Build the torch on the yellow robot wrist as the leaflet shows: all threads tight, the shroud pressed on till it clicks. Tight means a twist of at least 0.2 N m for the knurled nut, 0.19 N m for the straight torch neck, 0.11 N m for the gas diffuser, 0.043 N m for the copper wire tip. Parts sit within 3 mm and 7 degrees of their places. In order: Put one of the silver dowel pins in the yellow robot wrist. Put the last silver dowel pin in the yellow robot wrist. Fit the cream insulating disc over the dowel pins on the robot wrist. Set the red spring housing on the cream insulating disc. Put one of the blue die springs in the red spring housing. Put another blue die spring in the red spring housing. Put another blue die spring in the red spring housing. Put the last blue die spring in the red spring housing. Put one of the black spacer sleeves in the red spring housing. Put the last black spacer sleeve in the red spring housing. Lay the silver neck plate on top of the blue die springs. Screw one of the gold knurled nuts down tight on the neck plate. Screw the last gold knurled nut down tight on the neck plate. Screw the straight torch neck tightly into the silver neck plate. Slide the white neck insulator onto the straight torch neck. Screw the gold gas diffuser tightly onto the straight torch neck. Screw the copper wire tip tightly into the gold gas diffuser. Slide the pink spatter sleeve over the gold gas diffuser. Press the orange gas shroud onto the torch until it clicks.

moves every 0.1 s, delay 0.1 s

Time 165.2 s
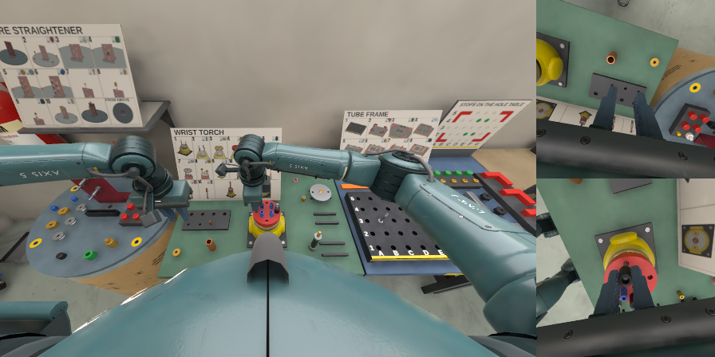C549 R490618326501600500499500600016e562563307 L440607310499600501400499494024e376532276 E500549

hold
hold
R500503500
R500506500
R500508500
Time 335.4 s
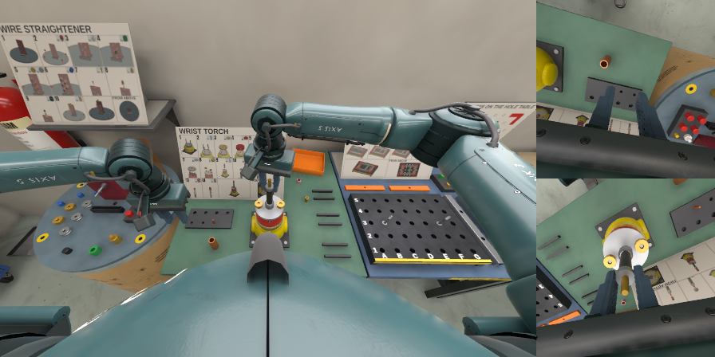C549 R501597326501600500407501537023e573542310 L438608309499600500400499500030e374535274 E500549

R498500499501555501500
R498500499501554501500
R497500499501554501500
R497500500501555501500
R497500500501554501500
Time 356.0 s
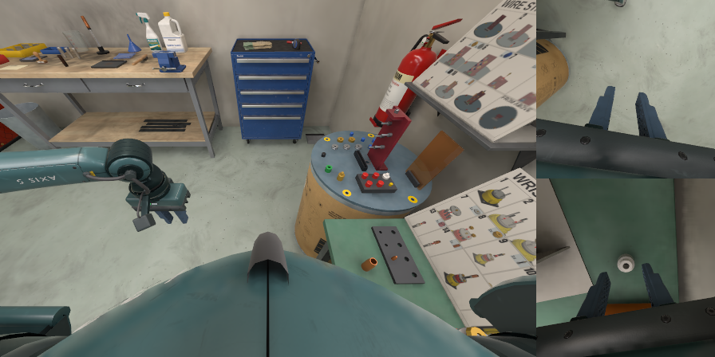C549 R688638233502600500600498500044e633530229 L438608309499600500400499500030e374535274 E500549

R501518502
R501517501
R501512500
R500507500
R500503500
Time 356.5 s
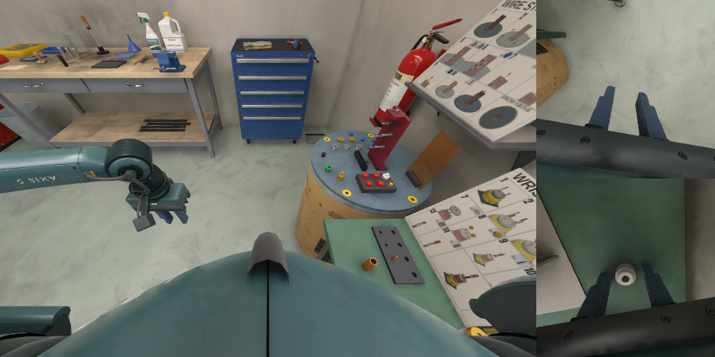C549 R688646234501600500600499500044e634538233 L438608309499600500400499500030e374535274 E500549

hold
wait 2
R500500500500500500460
R500500500500500500460
R500500500500500500460
R500500500500500500465
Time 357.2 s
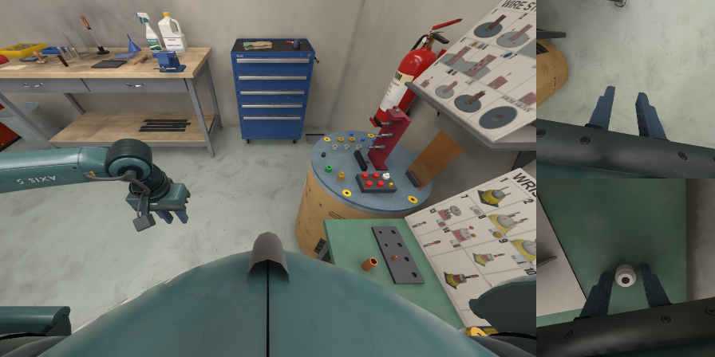C549 R688646234502600500600498500035e634539233 L438608309499600500400499500030e374535274 E500549

hold
hold
hold
hold
R499490500
R498477500
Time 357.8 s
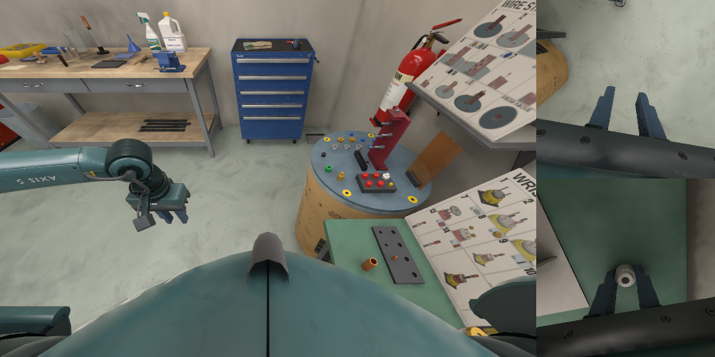C549 R688646233501600500600499500025e634539233 L438608309499600500400499500030e374535274 E500549

R496464500
R493456500
R493451500
R495450501
R497449501
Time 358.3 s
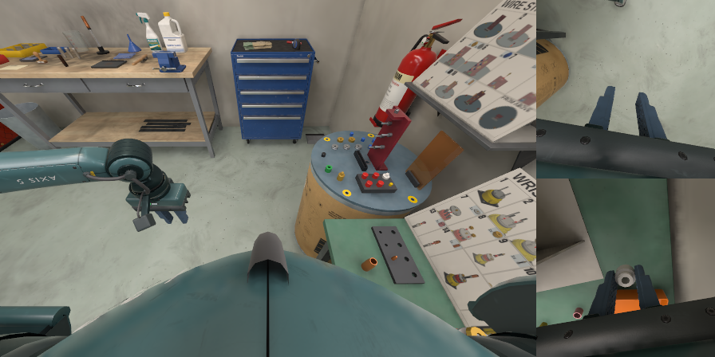C549 R685624234502600500600498500025e631519225 L438608309499600500400499500030e374535274 E500549

R499449500
R500449499
R500450500
R499450500
R499449500
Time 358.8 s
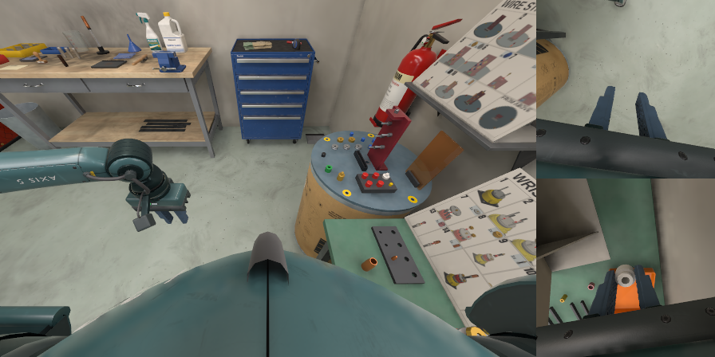C549 R685595234502600500600498500025e624500220 L438608309499600500400499500030e374535274 E500549

R500450500
R500455500
R500473500
R500491500
hold
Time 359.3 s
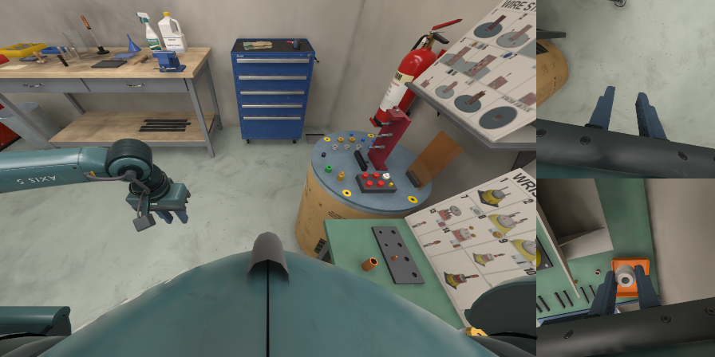C549 R685574234502600500600498500025e617489218 L438608309499600500400499500030e374535274 E500549

hold
R500500500
R500495500e500495501 L500495500e500495500
R500487500e500487501 L500487500e500486500
R500480500e500481500 L500480500e500481500
R500478500e500479500 L500477500e500479500
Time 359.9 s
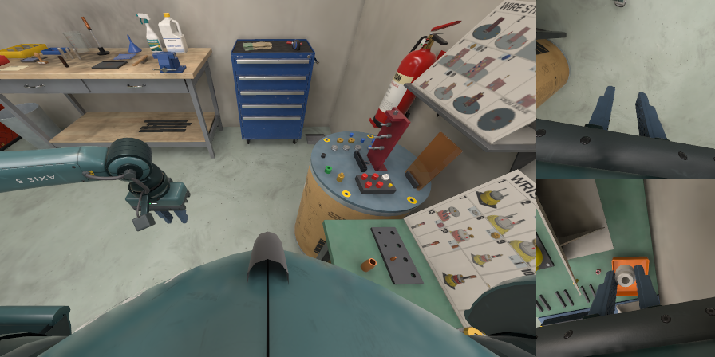C549 R685573234502600500600498499025e616489218 L438607309499600500400499499030e374535274 E500549

R500479500e500479500 L500479500e500479500
R500484500e501481500 L500484500e500481501
R500492500 L500492500
R500499500
hold
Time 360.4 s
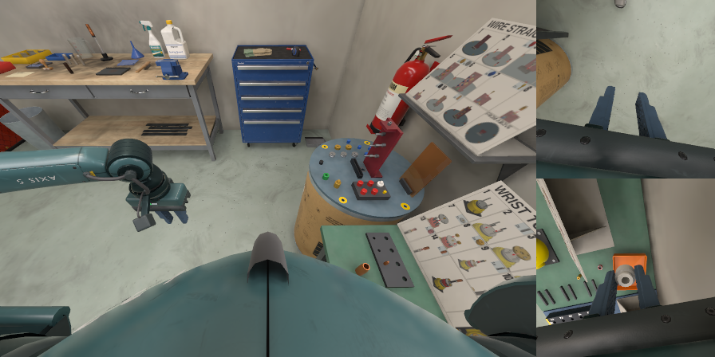C549 R685574234502600500600498499025e617489218 L438608309499600500400499500030e374535274 E500549

hold
hold
hold
R499500500
R496502502500499500500
R492504505500498500500e498499494
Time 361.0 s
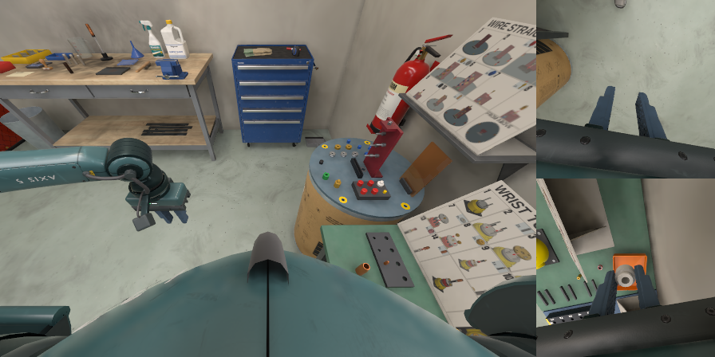C549 R685574234502600500600498500025e616489218 L438608309499600500400499500030e374535274 E500549

R487506509500497500500e497499489
R482509512500495500500e496500485
R477509516500493500500e495503480
R474507519500492500500e496507476
R474503521500490501500e498512474
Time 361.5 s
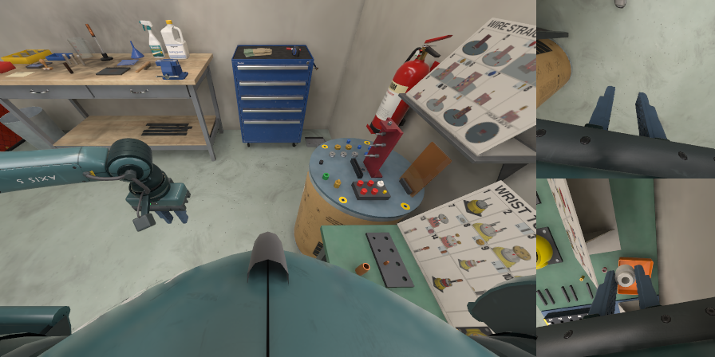C549 R676578239502600500600498508025e614489211 L438608309499600500400499499030e374535274 E500549

R477500520500489501500e501518474 L500500500
R480497518500490500500e503523475
R482494517500491500500e504527477
R485490516500491501500e507530483
R489488515500492501500e508530488
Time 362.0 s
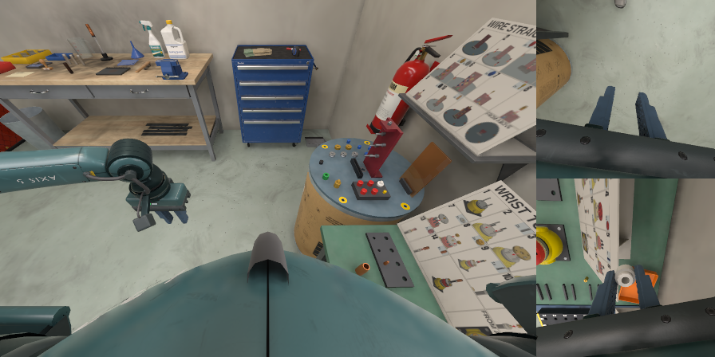C549 R664577250502600500596498526025e614500198 L438608309499600500400499500030e374535274 E500549

R492486513500493500500e509530492
R494485511499495500500e510529496
R497484509499497500500e509524500
R499485507500498500500e508521502
R499486505e507518503
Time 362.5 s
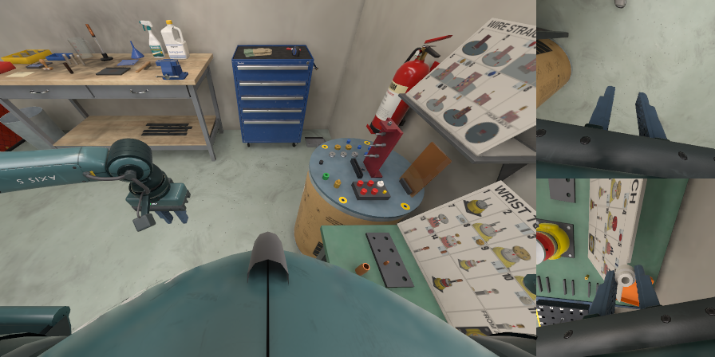C549 R660569257501600500593499537025e619515194 L438608309499600500400499500030e374535274 E500549

R499488503500499500500e505513503
R500493501e503507503
R500497501e502504502
Re501501501
hold
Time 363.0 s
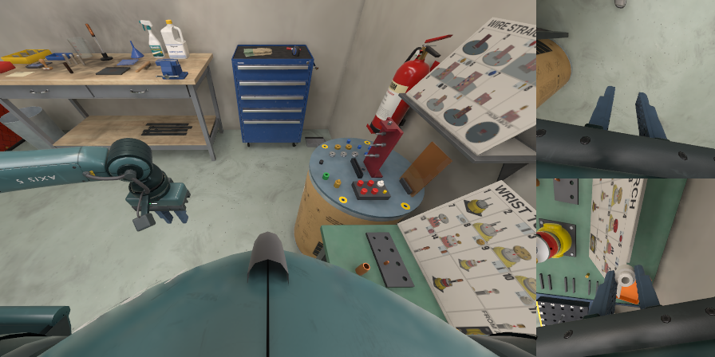C549 R660564259501600500592499539025e621522195 L438608309499600500400499500030e374535274 E500549

hold
R488502505500492500500
R475504510500484500500
R471505512500482500500
R471505512500482500500
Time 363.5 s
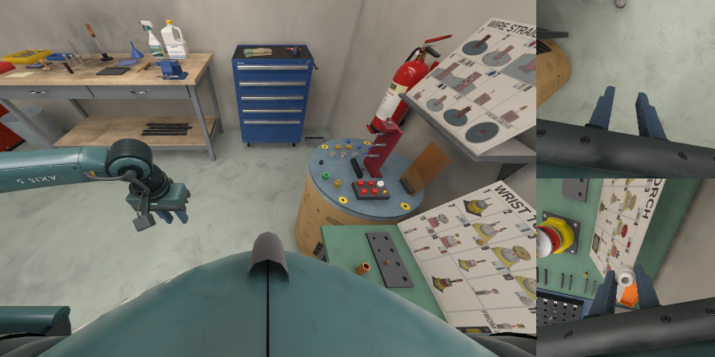C549 R653565262502600500585498553025e621522194 L438608309499600500400499500030e374535274 E500549

R472505512499482500500
R472504511499481501500
R472504511500481501500e503505504
R472504512500482500500e504507504
R472505512500482500500
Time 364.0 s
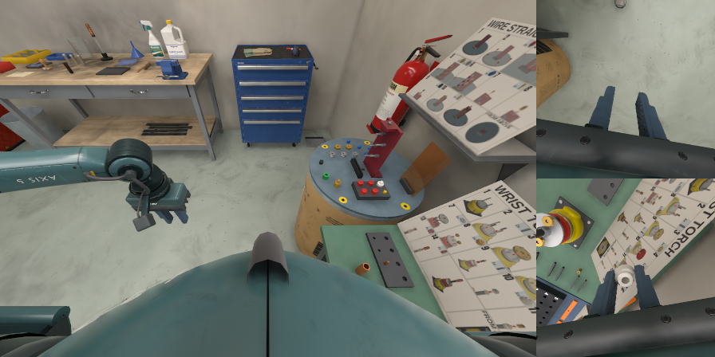C549 R637568268501600500561499579025e622523195 L438608309499600500400499500030e374535274 E500549

R471505512500482500500
R472505512500482501500
R472504512499481501500
R472504512500481500500
R472505512500482500500
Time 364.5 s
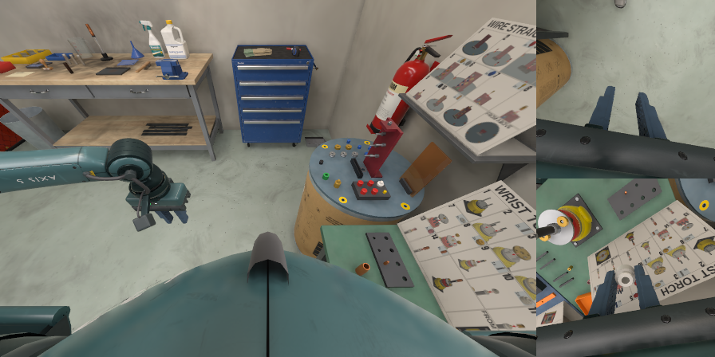C549 R622570275501600500529500596025e625525200 L438608309499600500400499500030e374535274 E500549

R472505511500482500500
R472505511500482500500
R471504512500482501500
R471504512500482501500
R472505512500482500500
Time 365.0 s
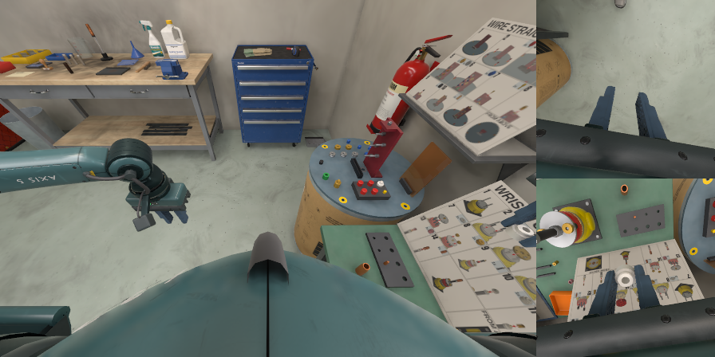C549 R606573282501600500495500600025e629526210 L438608309499600500400499500030e374535274 E500549

R472505512499482500500
R472504512499481500500
R472504512500481500500
R472505512500482500500
R472505512500482501500
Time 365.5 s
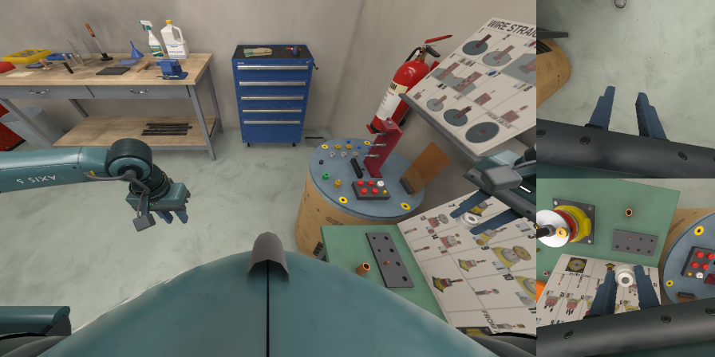C549 R590575289502600500460501592025e633531227 L438608309499600500400499500030e374535274 E500549

R472505511500482501500
R472504511500482500500
R472504512500482500500
R472505512500482500500e492510539
R472505512500482500500e490508538
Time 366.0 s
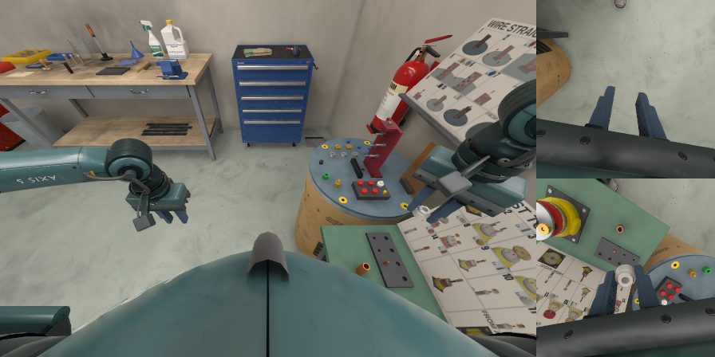C549 R574578295501600500431501572025e632537248 L438608309499600500400499500030e374535274 E500549

R474504510500483500500
R485502506500490500500
hold
R500500500
hold
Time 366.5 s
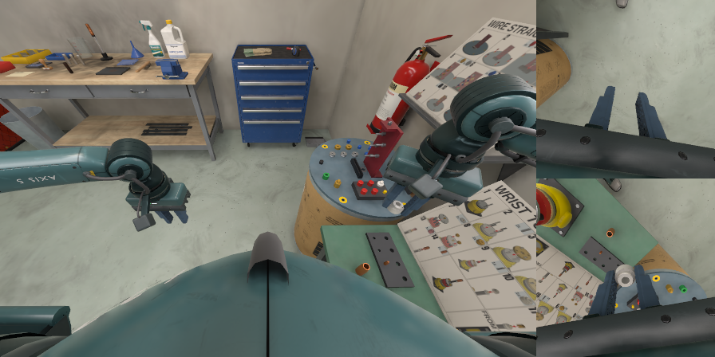C549 R566579299502600500418501557025e628541262 L438608309499600500400499500030e374535274 E500549

hold
B500505500
B500514500
B500521500
B500525500
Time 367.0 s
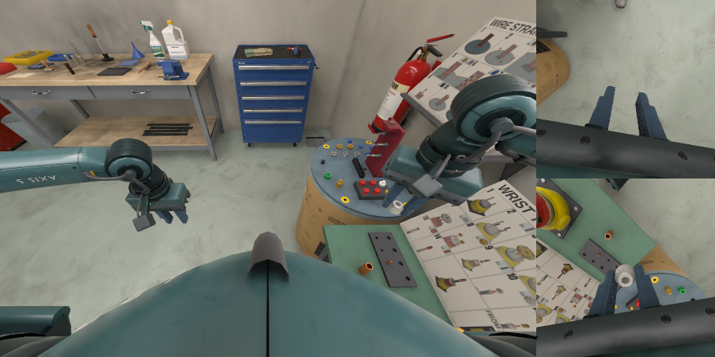C549 R566580299501600500418501557025e629541262 L438608309499600500400499499030e375535274 E500549

B500524500
B500519500
B500511500
B500503497
B501499490
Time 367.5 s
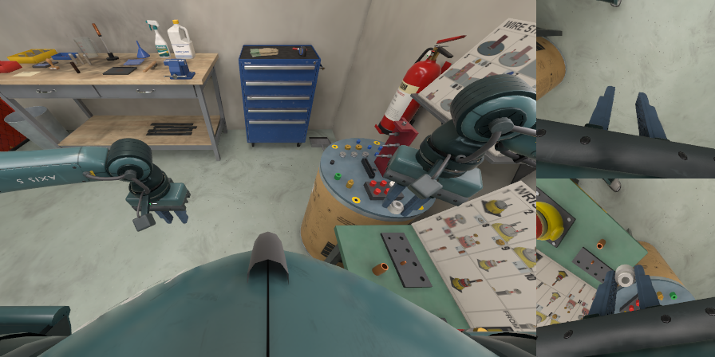C549 R566579299502600500418501557025e629541262 L439608309500600500400500500030e375535274 E500549

B502499479
B502501467
B503502456
B504502447
B505502439
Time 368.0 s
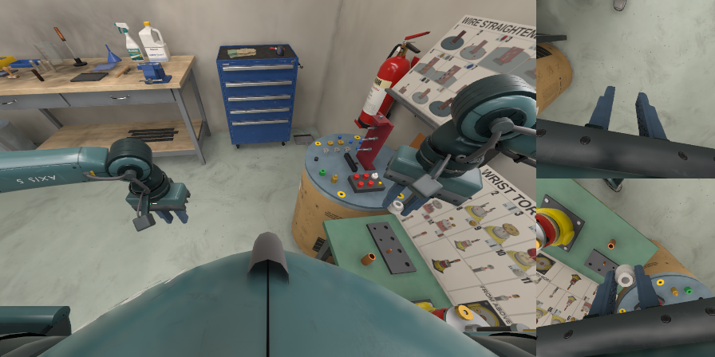C549 R566579299501600500418501557025e628541264 L438608309499600500400499500030e373535271 E500549

B505502433
B505502428
B506502425
B506502424
B506502424
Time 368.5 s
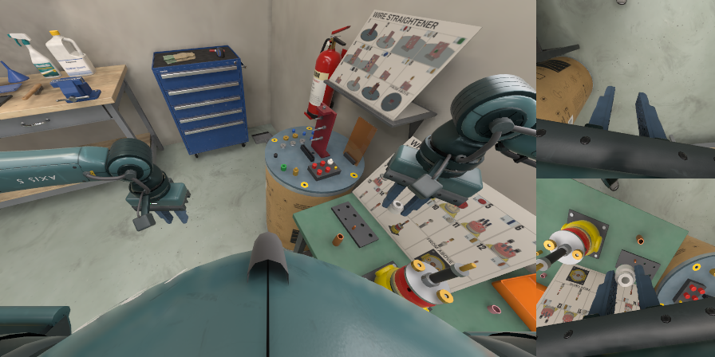C549 R566579299501600500418501557025e627541265 L438608309499600500400499500030e373535270 E500549

B505502427
B505502431
B505502436
B505501442
B504501451
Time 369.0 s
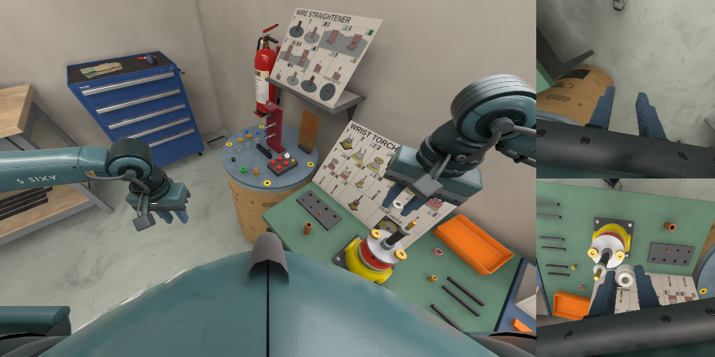C549 R566580299501600500418501557025e628541264 L438608309499600500400499500030e373535271 E500549

B503501462
B502501472
B501501483
B500500492
B500500493
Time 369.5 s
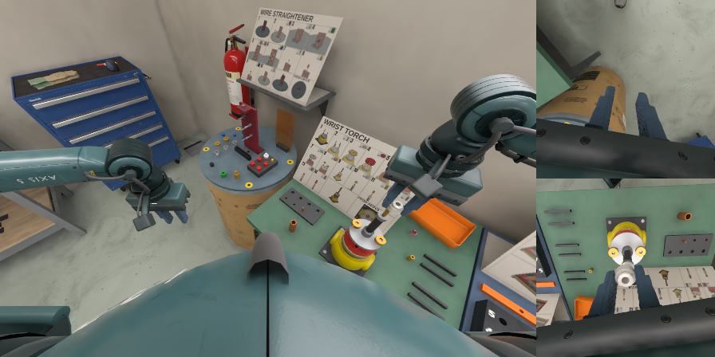C549 R566580299501600500418501557025e628541262 L438608309499600500400499499030e374535274 E500549

B501501484
B502502472
B502503460
B503503450
B503504442
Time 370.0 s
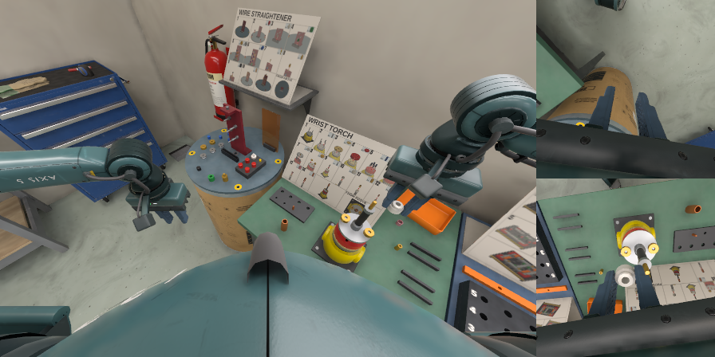C549 R566580299501600500418501557025e628541264 L438608309499600500400499500030e373535271 E500549

B503504436
B504504431
B504505426
B504505424
B504505424
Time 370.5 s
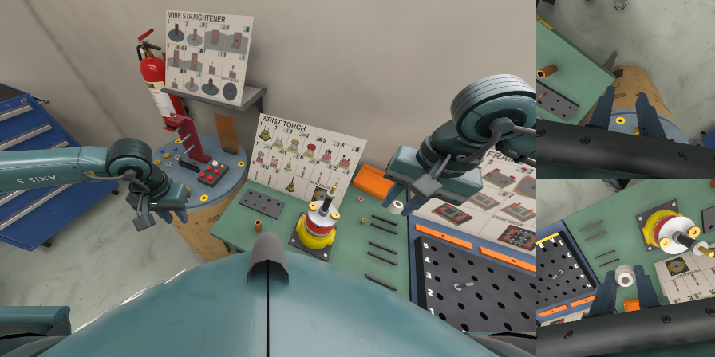C549 R566580299501600500418501557025e628541265 L438608309499600500400499500030e373535270 E500549

B505505425
B504504428
B504504432
B503504439
B503504447
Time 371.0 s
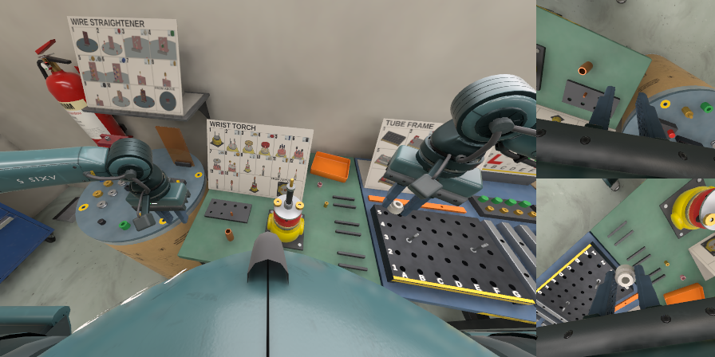C549 R566580299501600500418501557025e628541265 L438608309499600500400499500030e373535271 E500549

B502503456
B502502465
B501501476
B501501487
hold
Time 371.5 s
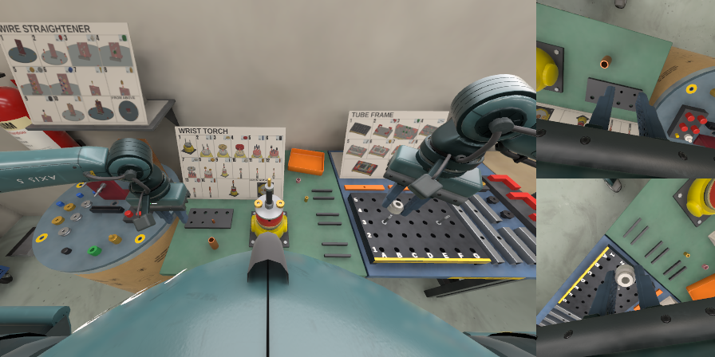C549 R566580299501600500418501557025e628541262 L438608309499600500400499499030e374535273 E500549

hold
hold
hold
R481500508500499500500
R462500515
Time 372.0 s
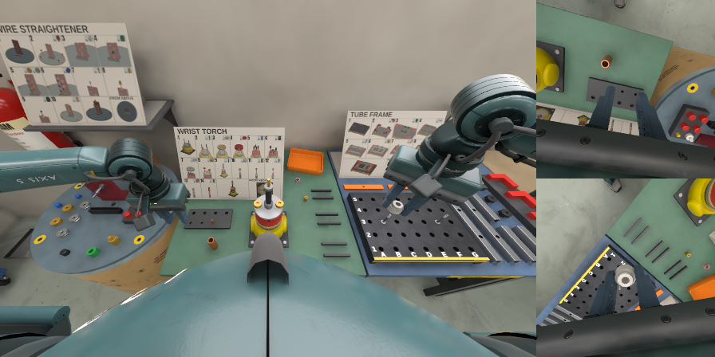C549 R565580300501600500418501557025e628541262 L438608309499600500400499500030e374535274 E500549

R454500518500499500500e469504552
R455500518500498500500e468493546
R456499517e467487541
R456499517501499501500e466490536
R455500518501499501500e461496534
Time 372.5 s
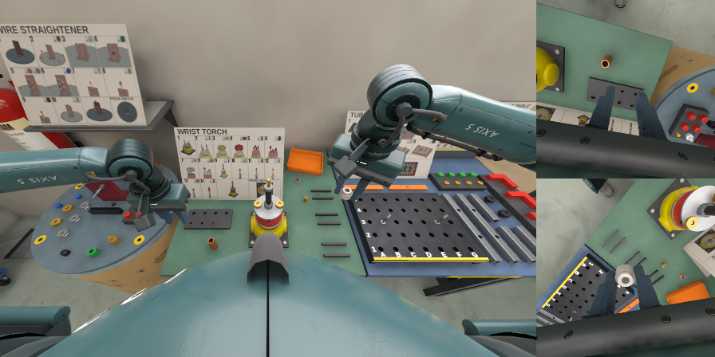C549 R540580309502600500417502555025e612540288 L438608309499600500400499500030e374535274 E500549

R456499518500498501500e460491530
R456499518e461486526
R456499518501498501500e460490523
R456500517e458497519
R457500517500499500500e458498517
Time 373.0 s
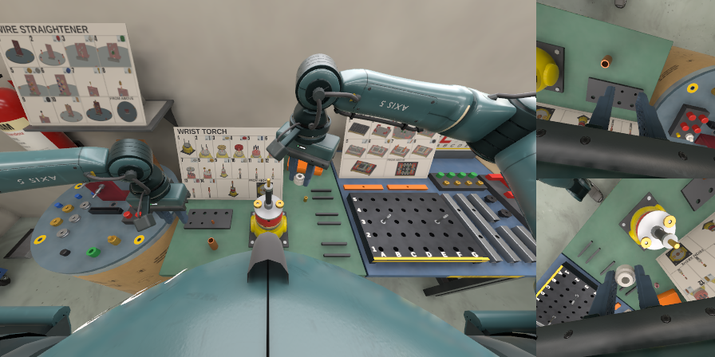C549 R516579319502600500415501552025e590535304 L438608309499600500400499500030e374535274 E500549

R462500516500499500500
R470500512
R484500507501499501500
hold
hold
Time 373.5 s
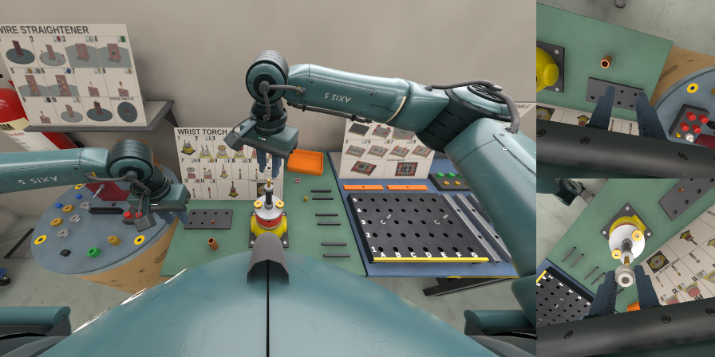C549 R500580326502600500414501551025e573535310 L438609309499600500400499500030e374535274 E500549

R500500500
R499501500
R500509501
R501517501
R501515501
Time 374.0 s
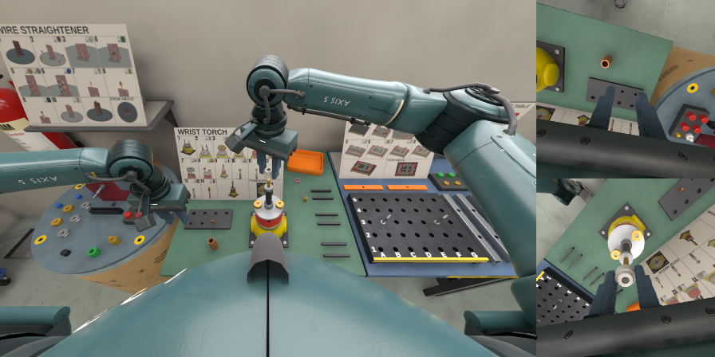C549 R500583326502600500414501551025e573536310 L438608309499600500400499500030e374535274 E500549

R500508500501500501500
R500505500
R500504500500500500500
R500504500
R500504500
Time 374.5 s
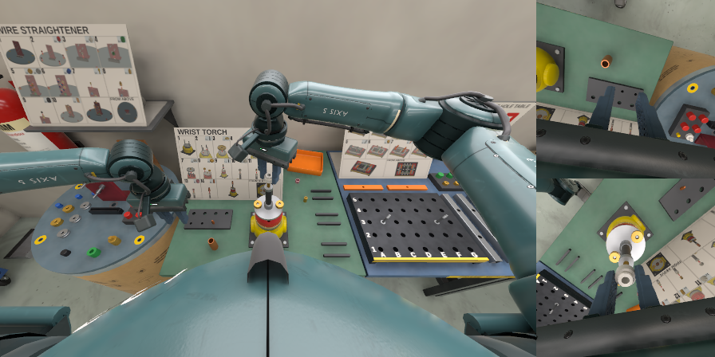C549 R500587326501600501414500551025e573538310 L438608309499600500400499500030e374535274 E500549

R500504500
R500503500
R501503500
R501502500
hold
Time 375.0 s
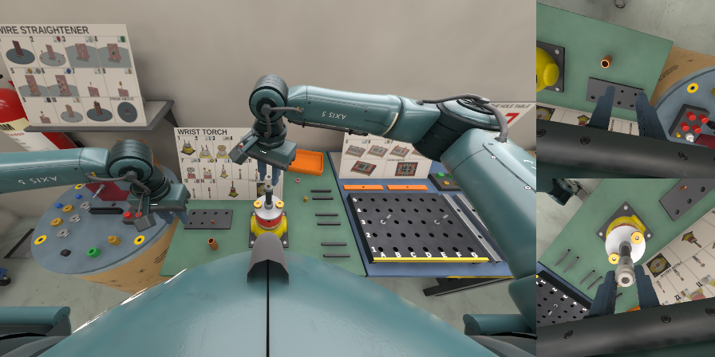C549 R500588326501600501414500551025e573539310 L438608309499600500400499500030e374535274 E500549

R501501500
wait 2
R501503500
R501506500
R501508500
R501508500
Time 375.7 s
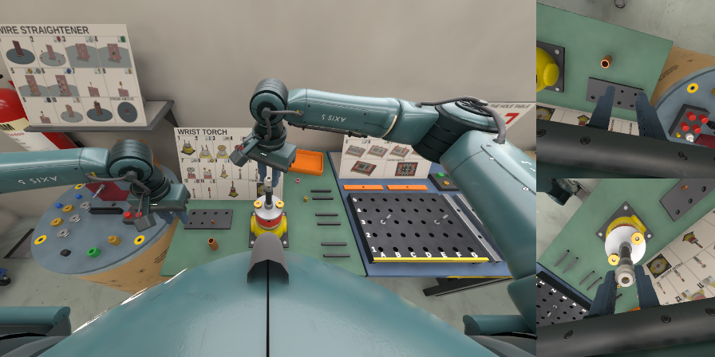C549 R500590326501600501414500551025e574540310 L438608309499600500400499500030e374535274 E500549

R501507500
R501507500
R501506500
R501504500
hold
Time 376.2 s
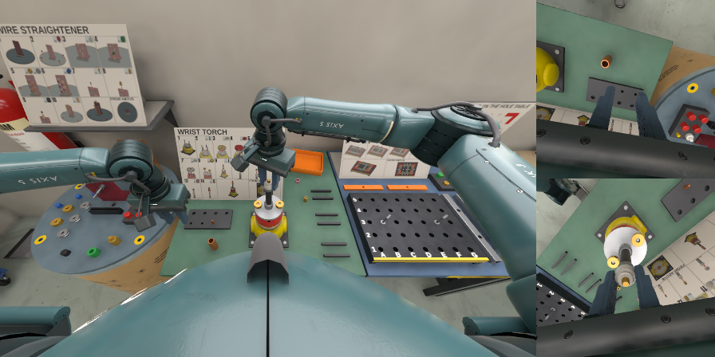C549 R500594326501600501414500551025e574542310 L438608309499600500400499500030e374535274 E500549

hold
hold
R501501500500500500510
R501501500500500500506
R500500500
hold
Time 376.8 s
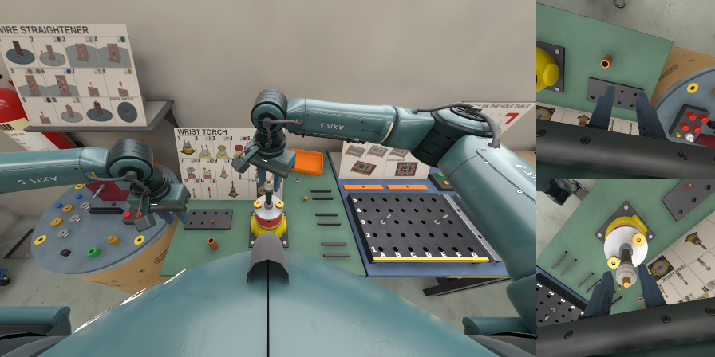C549 R501594326501600501414500551031e574542310 L438608309499600500400499500030e374535274 E500549

hold
hold
hold
R500493500
R500485500500500500503
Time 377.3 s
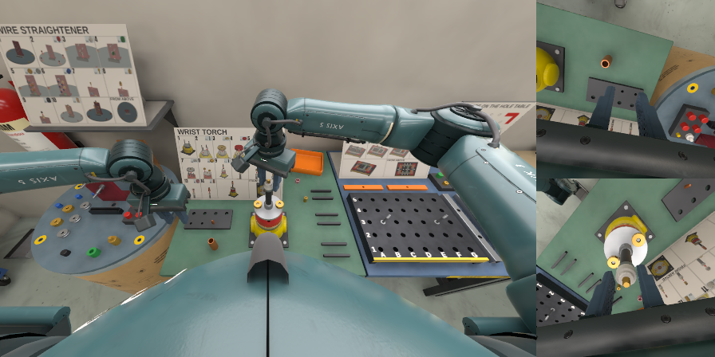C549 R501594326501600501414500551031e574542310 L438608309499600500400499500030e374535274 E500549

R503478502500501500500
R508478506500502500500
R519498515500503500500
R528521523500505500500
R531536525500505500500
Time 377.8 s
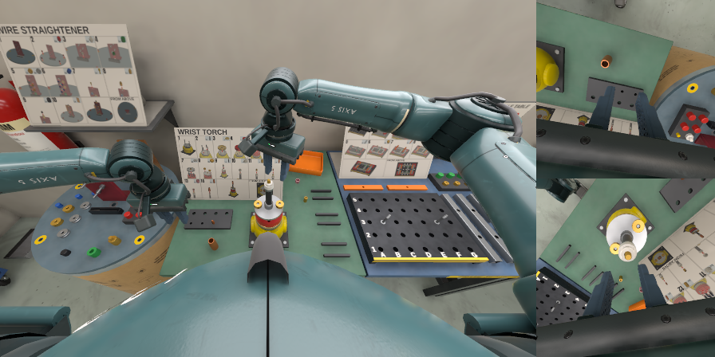C549 R507588331501600501416500554034e577539309 L438608309499600500400499500030e374535274 E500549

R528541523500505500500
R527543521500505500500
R527543521500505500500
R526543522500505500500
R525543521501505500500
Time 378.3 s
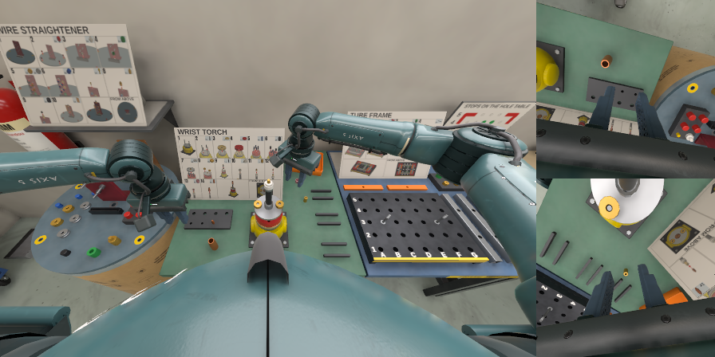C549 R522611343501600500422500562034e586549305 L438608309499600500400499500030e374535274 E500549

R525544520501505500500
R525544520501505500500
R524545520500505500500
R522544519500505500500
R516541514501504500500
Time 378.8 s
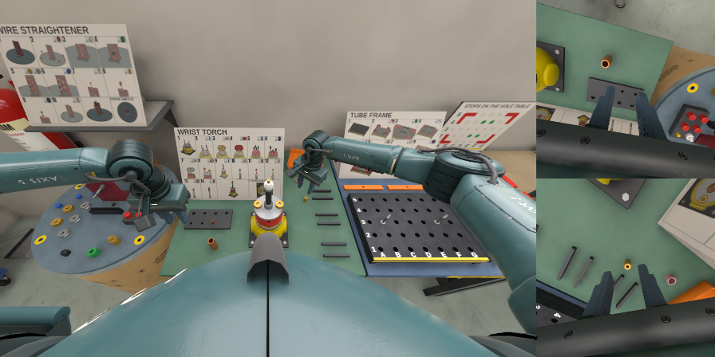C549 R536636354501600500428501569034e586559302 L438608309499600500400499500030e374535274 E500549

R510535508501502500500
R504520503
R500506501
hold
hold
hold
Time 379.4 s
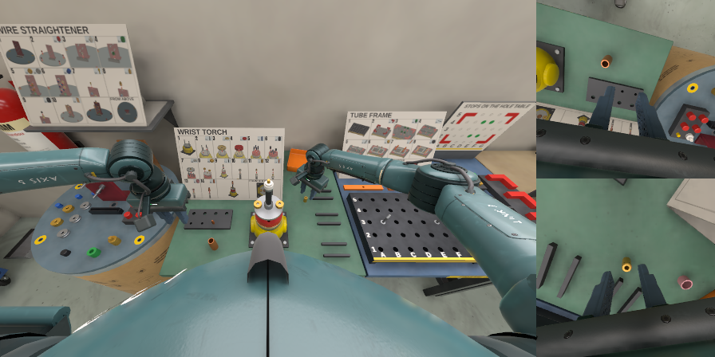C549 R540648357501600501430500571034e582566301 L438608309499600500400499500030e374535274 E500549

R500507501500501500500
R500515501
R500519501
R500517500
R500512500
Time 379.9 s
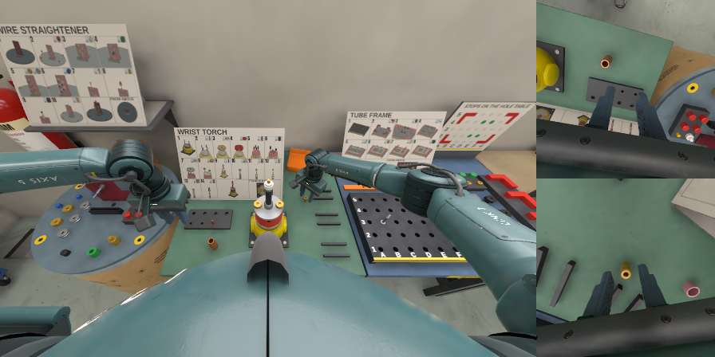C549 R540655358501600500431500572034e579568301 L438608309499600500400499500030e374535274 E500549

R500507500
R500504500
hold
hold
hold
R500499500500500500466
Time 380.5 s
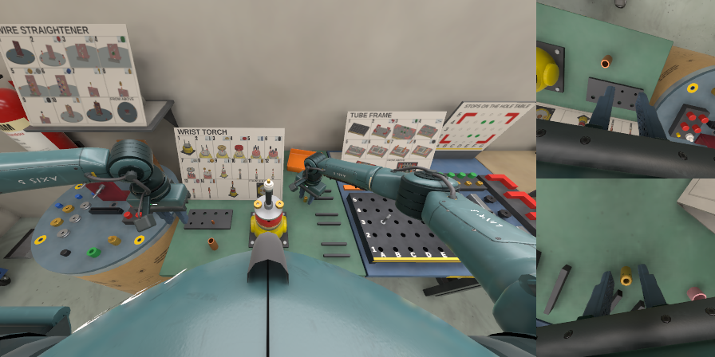C549 R540658358501600501431500572034e577570301 L438608309499600500400499500030e374535274 E500549

hold
hold
hold
hold
hold
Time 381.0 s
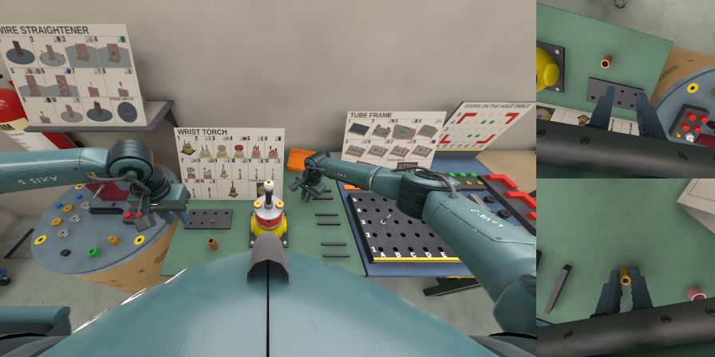C549 R540657358501600501431500572014e577570301 L438608309499600500400499500030e374535274 E500549

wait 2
R499494500500498500500
R498487499500495500500
R495480496500491500500
R491475492500487500500
R488471490500484500500
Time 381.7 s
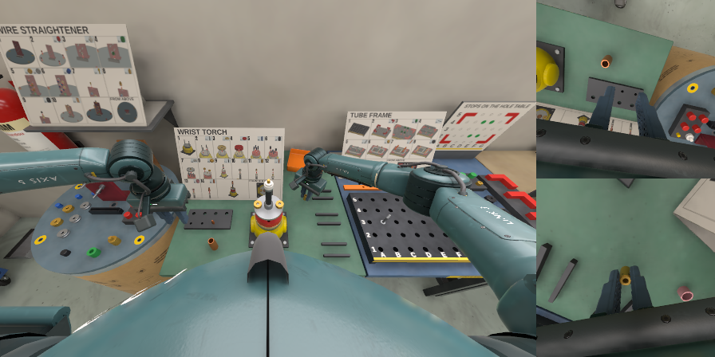C549 R538651356501600501423500564014e580567301 L438608309499600500400499500030e374535274 E500549

R485469488499482500500
R484468487499481500500
R484467487500481499500
R485467487500482499500
R484468487499482500500
